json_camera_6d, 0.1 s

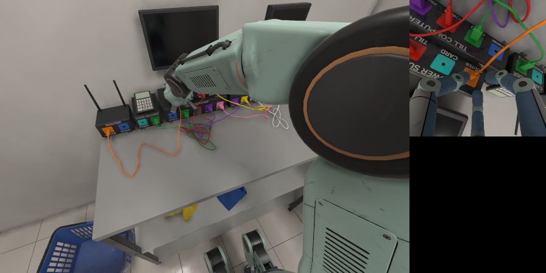R -113 -146 631, -25 1 97, -93 26 -24, 28, tips 0 -22 146, 19 12 146, -19 11 146. Base. Head -21 47. Camera 490, 0 -68 -73
{"arm": {"position": [-0.113, -0.146, 0.631], "rotation": [0.253, 0.966, 0.057, -0.935, 0.259, -0.244], "gripper": 0.028, "thumb": [0.000, -0.022, 0.146], "index": [0.019, 0.012, 0.146], "middle": [-0.019, 0.011, 0.146]}, "base": [0.000, 0.000, 0.000], "head": [-0.360, 0.820]}

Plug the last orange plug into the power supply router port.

{"arm": {"position": [-0.115, -0.146, 0.642], "rotation": [0.253, 0.965, 0.065, -0.935, 0.261, -0.242], "gripper": 0.028, "thumb": [0.000, -0.022, 0.147], "index": [0.019, 0.012, 0.146], "middle": [-0.019, 0.011, 0.146]}, "base": [0.000, 0.000, 0.000], "head": [-0.360, 0.820]}
